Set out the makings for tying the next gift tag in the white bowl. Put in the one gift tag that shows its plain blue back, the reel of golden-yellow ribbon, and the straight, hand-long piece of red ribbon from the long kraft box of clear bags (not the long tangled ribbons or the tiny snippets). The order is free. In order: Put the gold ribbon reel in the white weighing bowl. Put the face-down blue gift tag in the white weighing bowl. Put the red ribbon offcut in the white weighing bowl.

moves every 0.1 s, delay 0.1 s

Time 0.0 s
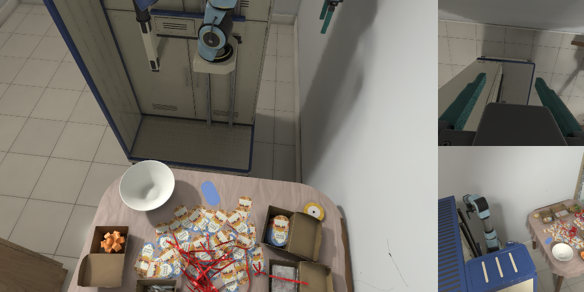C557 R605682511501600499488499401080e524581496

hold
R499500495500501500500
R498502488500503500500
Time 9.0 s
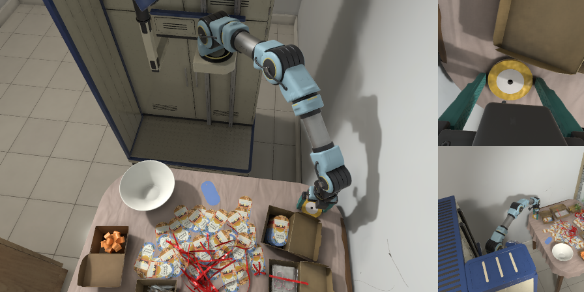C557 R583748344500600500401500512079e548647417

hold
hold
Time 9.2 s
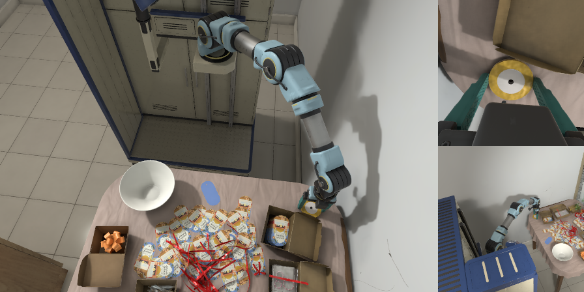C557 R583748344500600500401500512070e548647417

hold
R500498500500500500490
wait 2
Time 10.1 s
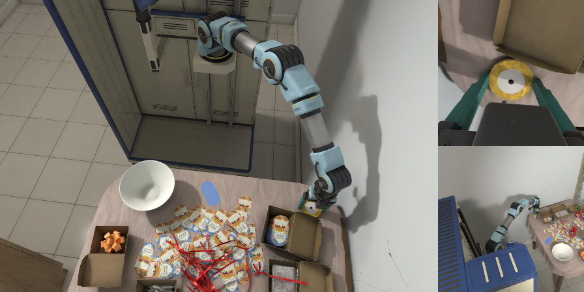C557 R583748344500600500401500512070e548647417

R494468505500498500500
R490459507500498500500
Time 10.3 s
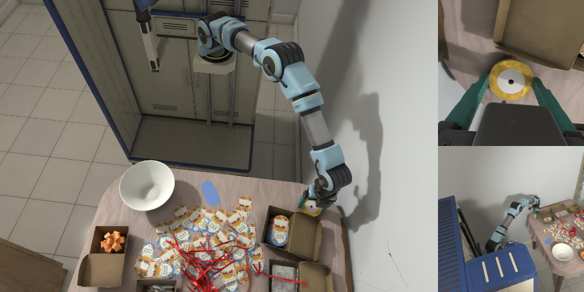C557 R582744344500600500401500511070e547644418

R483456507500498500500
R474459507500498500500
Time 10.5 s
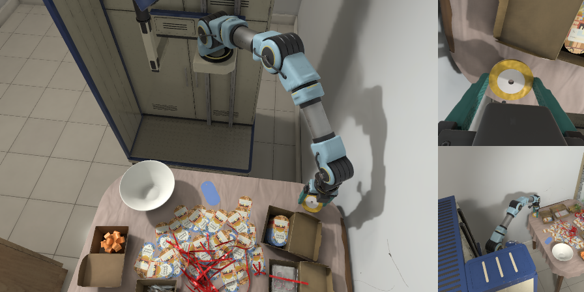C557 R580736345500600500400500510070e546637421

R464467507500497500500
R455476507500497501500
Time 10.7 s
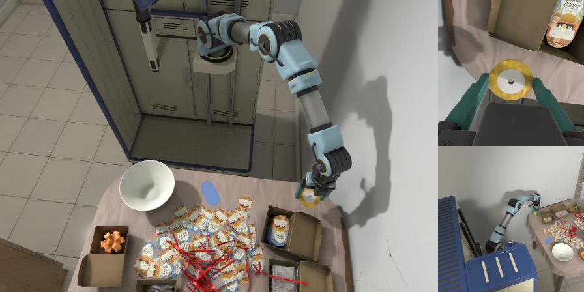C557 R575727347501600500400501508070e542628423

R450486506501498501500
R446492504501498500500
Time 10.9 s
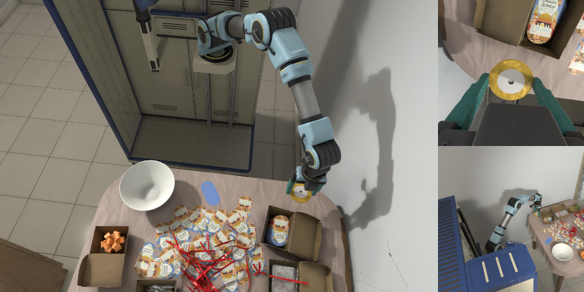C557 R565722348500600499400500506070e537621425

R445496503500497500500
R445498504500497500500
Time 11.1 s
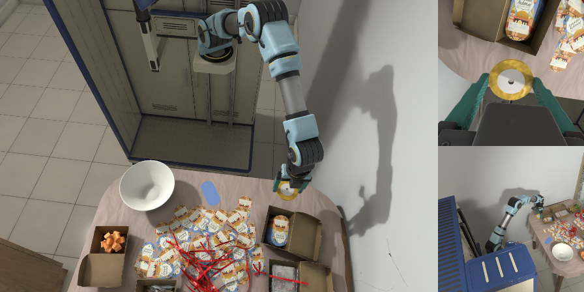C557 R553720349500600500400500504070e531616426

R445499504500497500500
R446498503500498500500
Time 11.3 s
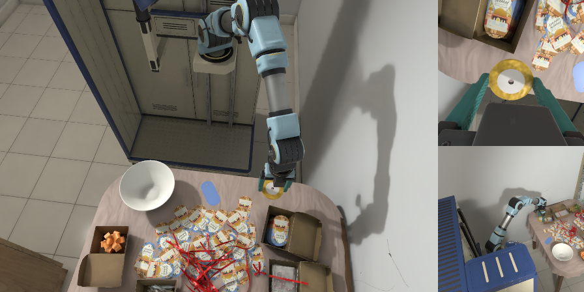C557 R541720350500600500400500502070e524613427

R445498503500498500500
R445498504500497500500
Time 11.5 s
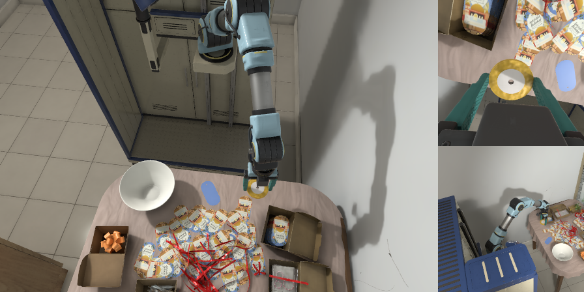C557 R529720351500600500400500500070e518610427

R445498504500497501500
R446498503500498501500
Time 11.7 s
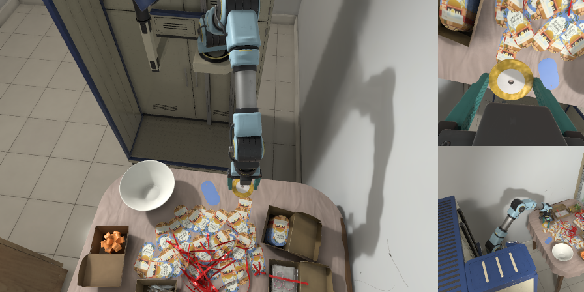C557 R517720352501600500400501498070e512608428

R446499504500498500500
R445499504500497500500
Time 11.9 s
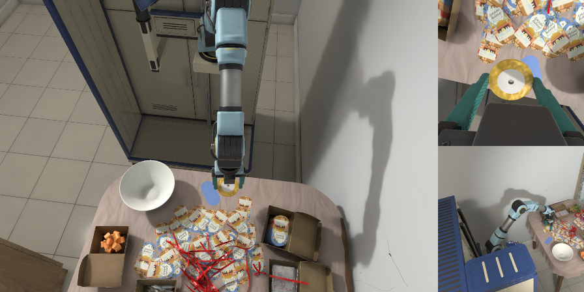C557 R505719352500600500400500496070e507607428

R445498503500497500500
R446498503500497500500
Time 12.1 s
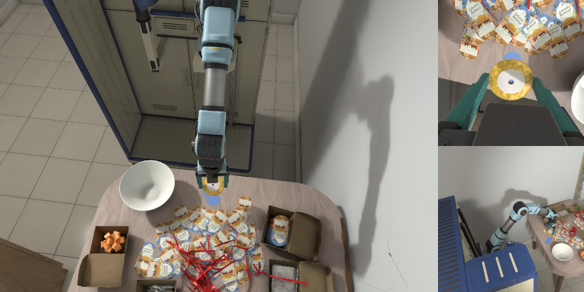C557 R493719353500600500400500494070e500607428

R444498504
R445499504500498500500
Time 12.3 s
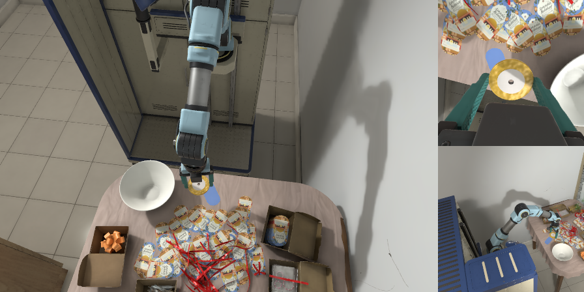C557 R481719354500600500400500492070e494607428

R447499503499497500500
R448500503499497501500
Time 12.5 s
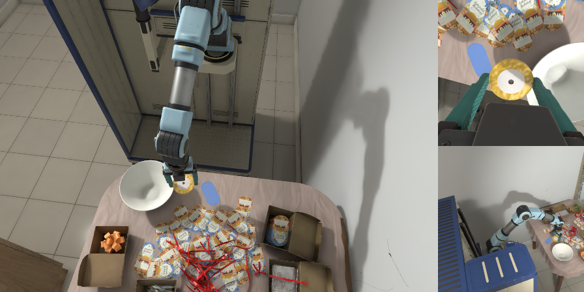C557 R469719354500600500400500490070e488607428

R449502503500498501500
R454505503500498500500
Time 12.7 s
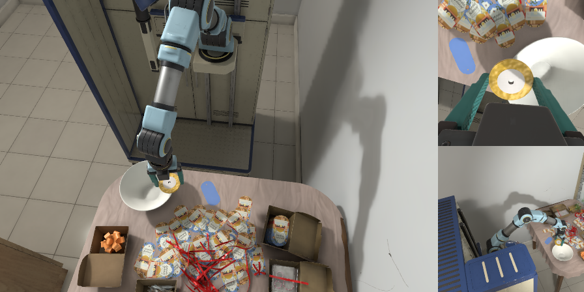C557 R457719355500600500401500488070e482609427

R464512503500498500500
R477519502500498500500
